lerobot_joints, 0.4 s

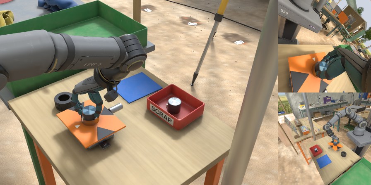R joints 25 50 44 77 -2 85 -123, 461 89 78, 0 0 -100, -73 69 0, 31, tips 12 17 104, 17 59 105, 3 61 105. Torso joints 511. Base. Camera 332 -521 616, 32 72 -61, 92 -40 1
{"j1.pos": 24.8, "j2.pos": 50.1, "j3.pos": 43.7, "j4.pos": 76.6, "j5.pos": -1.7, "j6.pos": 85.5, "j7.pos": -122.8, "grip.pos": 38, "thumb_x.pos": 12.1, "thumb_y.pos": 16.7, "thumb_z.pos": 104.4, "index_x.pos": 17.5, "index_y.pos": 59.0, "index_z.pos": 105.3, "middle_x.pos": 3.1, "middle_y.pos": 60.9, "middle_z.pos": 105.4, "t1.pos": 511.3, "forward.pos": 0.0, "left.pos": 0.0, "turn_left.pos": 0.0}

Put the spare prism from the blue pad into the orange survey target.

{"j1.pos": 24.8, "j2.pos": 50.1, "j3.pos": 43.7, "j4.pos": 76.6, "j5.pos": -1.7, "j6.pos": 85.5, "j7.pos": -122.7, "grip.pos": 39, "thumb_x.pos": 12.2, "thumb_y.pos": 15.1, "thumb_z.pos": 104.4, "index_x.pos": 17.6, "index_y.pos": 60.1, "index_z.pos": 105.4, "middle_x.pos": 2.9, "middle_y.pos": 62.2, "middle_z.pos": 105.7, "t1.pos": 511.3, "forward.pos": 0.0, "left.pos": 0.1, "turn_left.pos": 0.0}
